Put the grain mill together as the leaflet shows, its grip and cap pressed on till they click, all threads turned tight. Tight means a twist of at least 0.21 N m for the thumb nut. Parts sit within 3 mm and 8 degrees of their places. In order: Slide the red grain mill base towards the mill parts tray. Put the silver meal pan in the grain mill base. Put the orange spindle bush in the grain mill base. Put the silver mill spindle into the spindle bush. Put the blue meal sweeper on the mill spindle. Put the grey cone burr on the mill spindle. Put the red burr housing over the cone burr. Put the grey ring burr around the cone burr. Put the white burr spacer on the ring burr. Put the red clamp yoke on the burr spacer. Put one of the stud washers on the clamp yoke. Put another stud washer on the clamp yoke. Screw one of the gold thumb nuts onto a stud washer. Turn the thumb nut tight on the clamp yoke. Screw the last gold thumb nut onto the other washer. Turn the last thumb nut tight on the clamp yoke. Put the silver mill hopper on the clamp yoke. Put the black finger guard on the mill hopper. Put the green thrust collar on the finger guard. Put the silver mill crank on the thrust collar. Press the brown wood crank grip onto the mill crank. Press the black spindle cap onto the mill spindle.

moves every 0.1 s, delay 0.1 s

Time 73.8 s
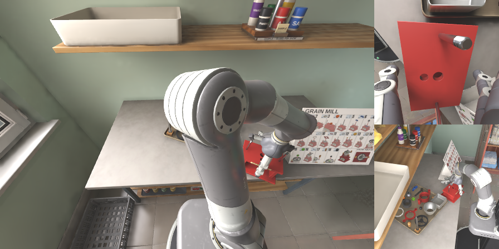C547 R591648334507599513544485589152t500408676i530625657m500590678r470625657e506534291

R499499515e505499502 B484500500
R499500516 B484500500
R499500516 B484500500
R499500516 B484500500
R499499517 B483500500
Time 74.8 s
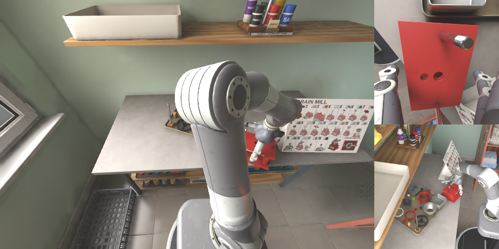C547 R590648352507599513544485589152t500408676i530625657m500590678r470625657e510535298

R500500515 B484500500
R499500514 B484500500
R499500515 B485500500
R499500515 B486500500
R500500514 B486500500
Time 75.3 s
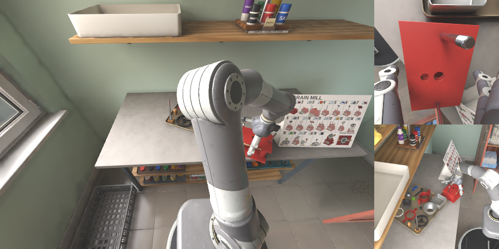C547 R590648361507599513544485589152t500408676i530625657m500590678r470625657e510537304

R500500513 B487500500
R500499512 B487500500
R499500512 B488500500
R499500510 B489500500
R500500509e498504507 B490500500
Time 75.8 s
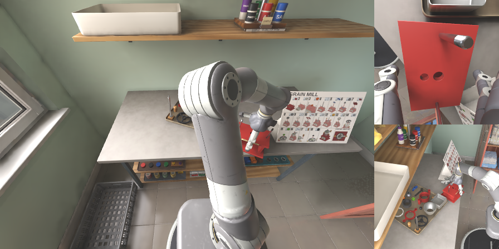C547 R590648368507599513544485589152t500408676i530625657m500590678r470625657e510540308

R500500510e498504507 B491500500
R499500508e499503505 B492500500
R500500507e499503504 B493500500
R500499506 B493500500
R500500505 B494500500
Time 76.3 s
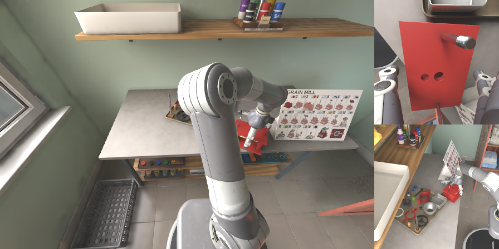C547 R590648373507599513544485589152t500408676i530625657m500590678r470625657e510542312

R500500504 B496500500
R500500503 B497500500
R500500502
hold
R500500501
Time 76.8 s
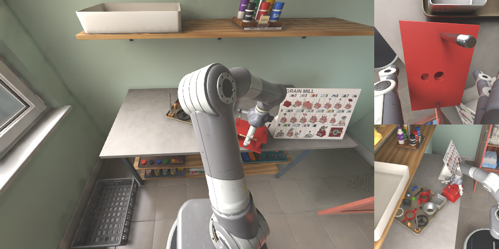C547 R590648375507599513544485588152t500408676i530625657m500590678r470625657e510543313

hold
hold
R500490500
R500480500500501500500t500504500m500496500
R497474501502504501500m500495500
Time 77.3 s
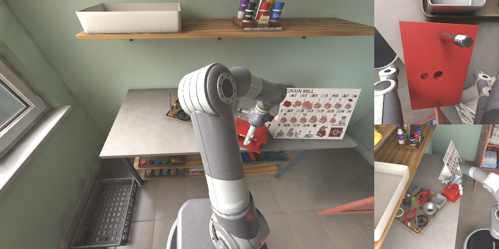C547 R590647375507599513544485589152t500408676i530625657m500590678r470625657e510542312

R494472504503508501500t500508500m500492500
R488476510503512501500t500510499m500489499
R481483516504515502500t500510499m500489499e479508500
R476491520504516503500t500509499m500489499e476513505
R474496523504516503500t500507500m500488500
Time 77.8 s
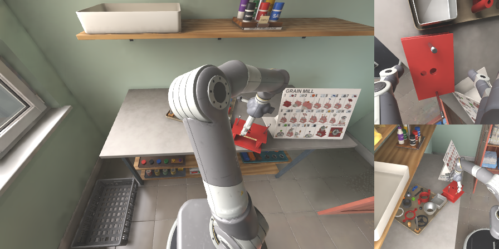C547 R584633380508598518560481578133t500420676i530625657m500576678r470625657e504542307

R475501525503516503500t500506500m500494501
R476504525502516504500t500507500m500493501
R477506526502516504500t500507499m500494500
R480507525501516504500t500508500m500491500
R483508523500516504500t500508500m500489500
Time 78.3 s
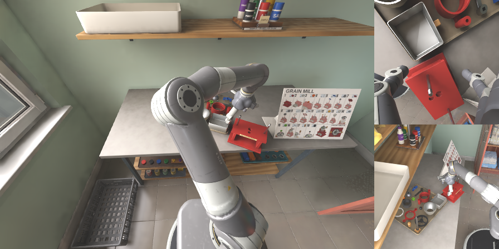C547 R571634393508598520582482554112t500430676i530625657m500564678r470625657e492552314

R486509522500516504500t500509500m500488500
R489509521500516504500t500508500m500488500e493523519
R491509520499516504500t500508500m500488500
R493509517497515503500t500508500m500495500
R496508514497515503500t500508500m500493500
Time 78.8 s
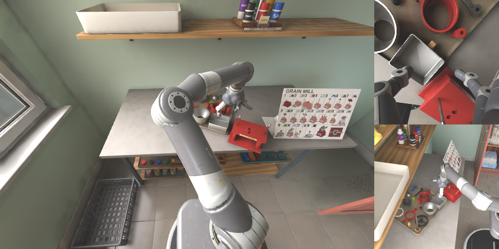C547 R563639406507598516596489525084t500440676i530625657m500548678r470625657e489565325

R498507513497516503500t500509500m500495500
R499506512496516503500t500511500m500491500
R500506510495515503500t500511500m500488500
R500505509494515503500t500512500m500488500
R499504508494515502500t500512500m500488500
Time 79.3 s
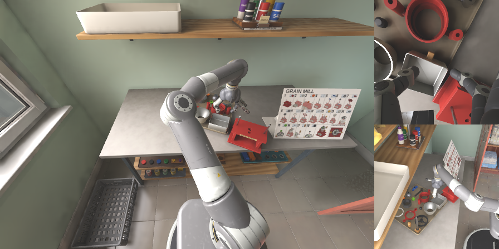C547 R561643412505600506600495495061t500453676i530625657m500537678r470625657e492574334

R498504508493515502500t500512500m500495500
R497504509493513502500t500513500m500495500
R496504510494511501500t500505500m500498500
R495504509495509500500t500505498i500498501m500488497r500498501
R495504507496506501500t500504500i500500499m500497500r500499500
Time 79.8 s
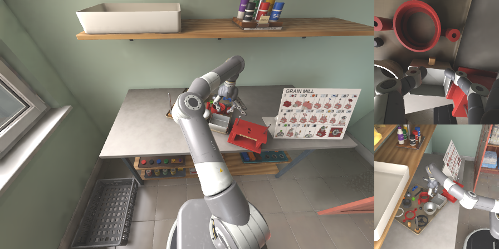C547 R560645417502600492595496469034t500469676i530625657m500526678r470625657e501581343

R498502504498503501500t500507499i500499500m500492498r500499500
Rt500514496i500495504m500485494r500495504
Rt500501500i500501499m500501500r500502499
Rt500499501i500502499m500507502
R500501500t500496502e497504500
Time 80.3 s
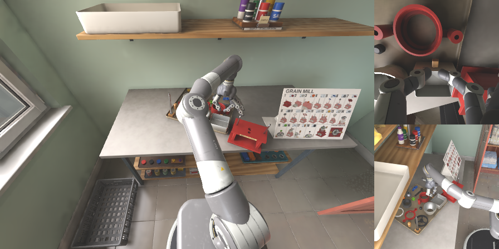C547 R559646419501599488593495464010t500478674i530621660m500512674r470621660e504583345

R499508499501500500500
R499516499m500502501
R499520499
R500522499
R499518500
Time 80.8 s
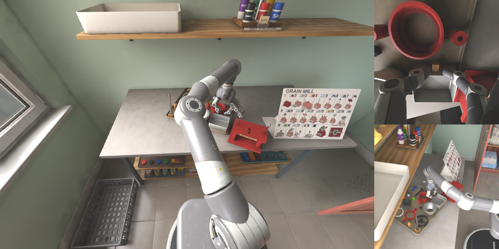C547 R558652419501599489593495463025t500475676i530625657m500523678r470625657e501587346

R500513500
R501507500
hold
hold
Rt500504500m500496500
Rm500495500
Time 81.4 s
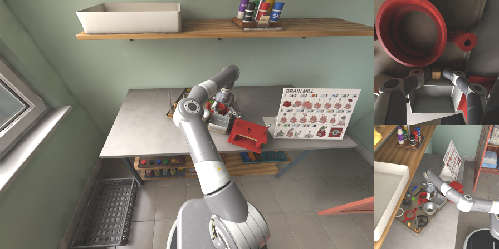C547 R558658419501599489593495464025t500475676i530625657m500523678r470625657e500590346

Rt500504500m500495500
Rt500504500m500495500
Rt500504500m500495500
Rt500499500m500499499
Rt500508497i500498502m500487494r500498502
Rt500516493i500494505m500474487r500494505
Rt500523489i500492506m500466482r500491508
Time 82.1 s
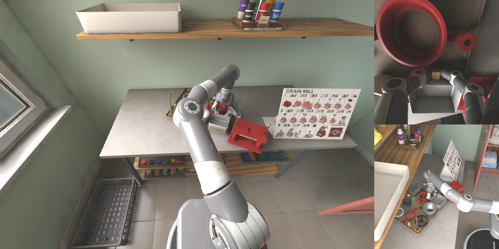C547 R558658419501599489593495464015t500479676i530624657m500517678r470625657e500590346

Rt500522490i500492506r500492507e497510502
Ri500492506r500492506e495519504
Ri500492505r500492506e495521504
Ri500492505r500494504e497519504
Ri500492505r500498501e498519504
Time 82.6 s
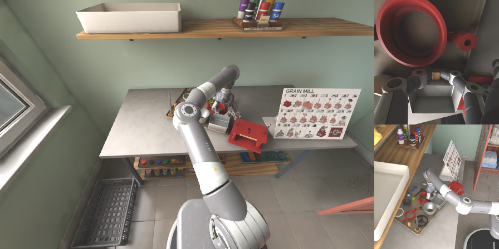C547 R558658419501599489593495464011t500481675i530613666m500515677r470611669e498596348

R500495500i500492505
R500487499500501500500i500492505r500502499
R500476499i500492504e503489498
R500467500i500493504
R498465499499496501500
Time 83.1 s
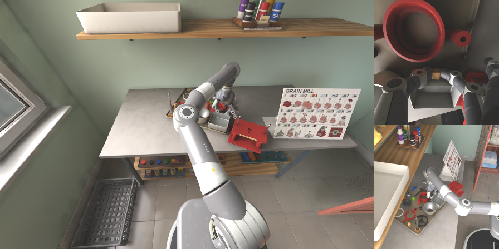C547 R558652419501599489593495463011t500481675i530601674m500515677r470605672e498598348

R494466497500490501500i500496502
R489466495500485501500
R486463492500483502500
R485462490500482502500e497470484
R485464489500482501500
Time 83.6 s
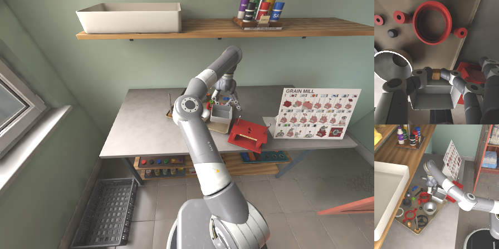C547 R554633416501599490598497482011t500481675i530594677m500515677r470607671e499582342

R485466489499483501500
R487468488499483502500
R489470488500482502500
R489473488500482501500
R491475487500483501500
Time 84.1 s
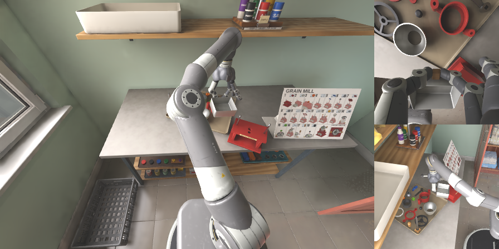C547 R546614410502600491599499517011t500481675i530594677m500515677r470607671e498566332

R493478487500483501500e498481482
R493480487501483501500e497483482
R493482487501483501500
R495483485500482500500
R497485486500482500500
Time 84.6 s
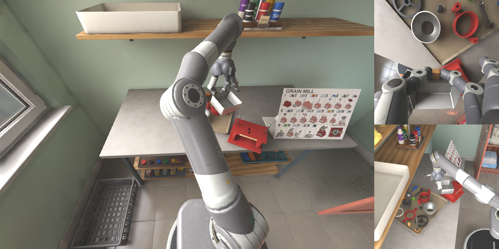C547 R542602403503600494587500549011t500481675i530594677m500515677r470607671e497555321

R497488486501483501500
R498489485501483501500
R499490485501483500500
R499492485501483500500e502486479
R500494485501482500500
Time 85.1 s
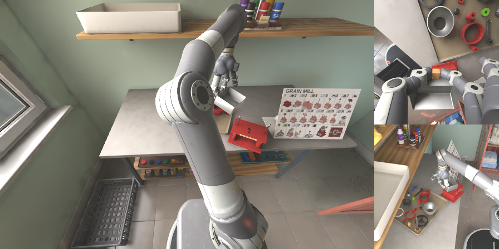C547 R540596395504600498565499576011t500481675i530594677m500515677r470607671e498545308

R501495484501482499500
R503496483501483499500
R503497484500483500500
R503499484500483500500
R504501483501483499500e511487475
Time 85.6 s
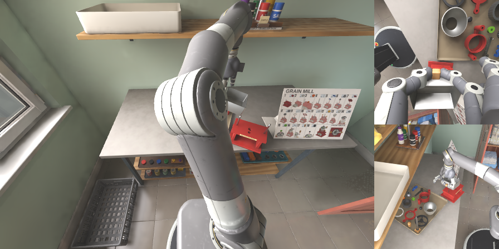C547 R541593386504600502536497593011t500481675i530594677m500515677r470607671e502536294

R505502482501482499500e513488474
R506503482501482499500
R507505482501483500500t500522490m500468484
R507507482501483499500e513492476
R508508481501483499500e505496479
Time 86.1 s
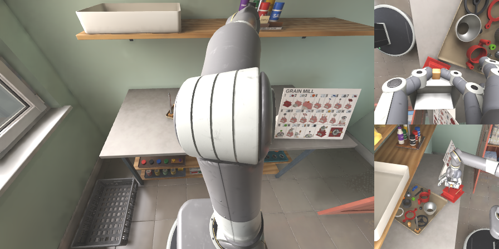C547 R544595376503600506502494600011t500481675i530594677m500515677r470607671e511529279

R508509481500483499500
R509511480500483499500
R510513479501483499500
R510514478501482498500e480504488
R511515478501482498500e474507494
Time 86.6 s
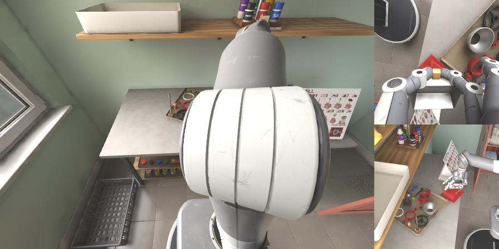C547 R549601366502600509469492595011t500481675i530594677m500516677r470607671e511527268

R512518478500483499500e474509497
R514520477500483498500e477509498
R515522476501483498500e479509498
R514524474500483498500e481508500
R516527473500482498500e481509504
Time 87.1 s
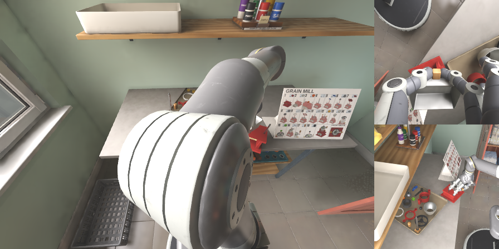C547 R556612353501599511438492578011t500481675i530594677m500516677r470607671e498532265

R517531472500482498500e486507505
R517535471500483498500e491505505
R517537472500485498500e500500503
R514537476500487498500
R511536482500489498500
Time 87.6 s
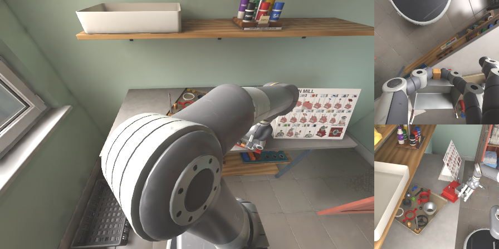C547 R565631337500599512416494554011t500481675i530594677m500516677r470607671e494534267

R506530489500493499500
R502523496500497499500
R500514499
R500505500
hold
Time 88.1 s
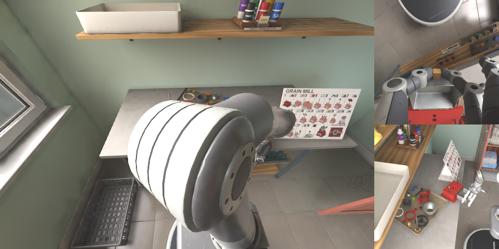C547 R568646332500599512410495544011t500481675i530594677m500516677r470607671e500531268

hold
R501506502501500500500
R503512505
R505514509501500501500
R507513512
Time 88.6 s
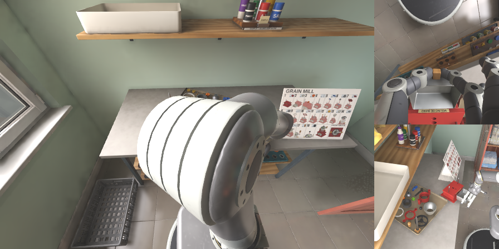C547 R569649333500599512410495543011t500481675i530594677m500516677r470607671e504530270

R508510515
R509506518
R509505519500499500500
R509505518
R508505515e543496497
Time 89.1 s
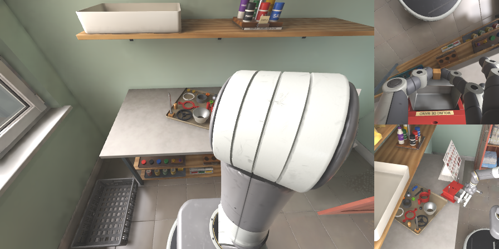C547 R573654342499599512410494543011t500481675i530594677m500516677r470607671e522526274

R506502513e547497489
R505502513e553500486
R505502513e550503490
R506502513t500518492m500474488e538504496
R505501510t500507497m500490496r500501500e524504499
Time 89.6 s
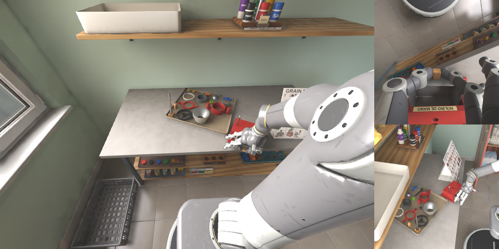C547 R577656349499599512410494542011t500481675i530594677m500516677r470607671e549525269

R503500507t500499500m500501500e514503501
R502500504t500498500m500502500
Rt500497500m500502500
Rt500496500m500503500r500499501
Rt500493500i500514493m500506500r500508495
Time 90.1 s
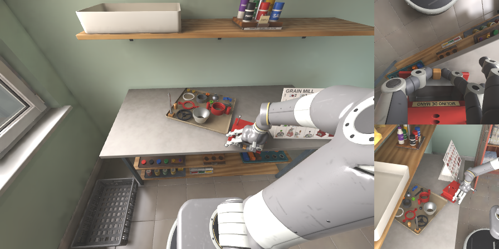C547 R579656353499599512410494543017t500479675i530594677m500519678r470607671e558527269

Rt500495500i500517491m500506500r500512491
Ri500517490r500508494
Rt500499501i500514490r500505496
Ri500513490r500505496
Ri500511491
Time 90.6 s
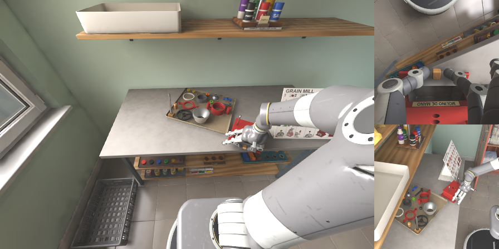C547 R579656353499599512410494543029t500473675i530613666m500525678r470614666e558526269

Rr500505496
Ri500504497r500505496
Rr500505496
R500498500r500505496
R500491500r500505495
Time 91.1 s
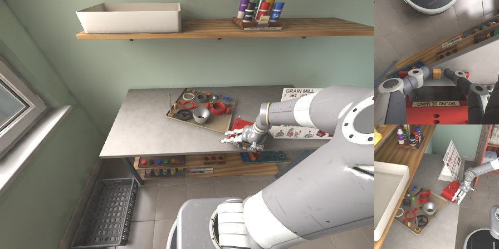C547 R579656353499599512410494543029t500473676i530625657m500525678r470619662e558526269

R500482500r500504496
R498477498496501497500r500504496
R496478496492501494500
R493488494491500494500
R492501492493500495500
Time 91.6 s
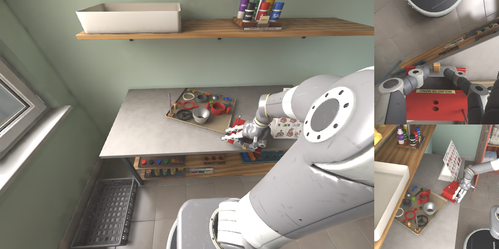C547 R578647352504600507410500544029t500473676i530625657m500525678r470620661e544525270

R488515493498500499500
R482525497502500502500
R483521500505500504500
R490512501507500505500e486498500
R496505503506500504500e484498501
